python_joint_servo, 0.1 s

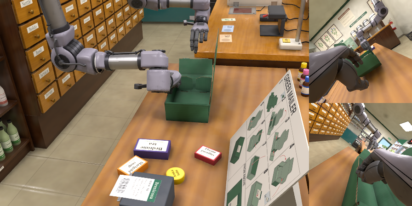R joints -1 -5 95 57 -92 -87, 361 -42 924, 0 42 -91, 0 91 42, 0, tips 15 50 120, 21 55 126, 5 49 123, -12 43 56, -28 41 51. L joints 12 32 72 99 -96 -96, 414 300 967, 2 -52 -85, -3 85 -52, 50, tips 14 -14 124, 23 -79 125, 5 -79 125, -11 -40 65, -27 -37 60. Torso joints 641. Base. Camera 622 -1111 1504, -25 83 -49, 97 25 -6
right.servo_j([-0.026, -0.095, 1.664, 0.990, -1.606, -1.514])
right.gripper.move(0.000)
right.move_thumb(0.015, 0.050, 0.120)
right.move_index(0.021, 0.055, 0.126)
right.move_middle(0.005, 0.049, 0.123)
right.move_ring(-0.012, 0.043, 0.056)
right.move_little(-0.028, 0.041, 0.051)
left.servo_j([0.206, 0.552, 1.252, 1.728, -1.668, -1.678])
left.gripper.move(0.050)
left.move_thumb(0.014, -0.014, 0.124)
left.move_index(0.023, -0.079, 0.125)
left.move_middle(0.005, -0.079, 0.125)
left.move_ring(-0.011, -0.040, 0.065)
left.move_little(-0.027, -0.037, 0.060)
torso.move(0.641)
base.move(0.000, 0.000, 0.000)

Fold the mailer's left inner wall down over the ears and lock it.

right.servo_j([-0.028, -0.098, 1.655, 0.985, -1.601, -1.521])
right.move_thumb(0.019, 0.073, 0.107)
right.move_index(0.019, 0.032, 0.116)
right.move_middle(0.005, 0.037, 0.116)
right.move_ring(-0.012, 0.044, 0.055)
right.move_little(-0.028, 0.040, 0.051)
left.servo_j([0.203, 0.554, 1.255, 1.729, -1.667, -1.677])
left.move_thumb(0.015, -0.014, 0.124)
left.move_index(0.024, -0.080, 0.125)
left.move_little(-0.027, -0.037, 0.059)
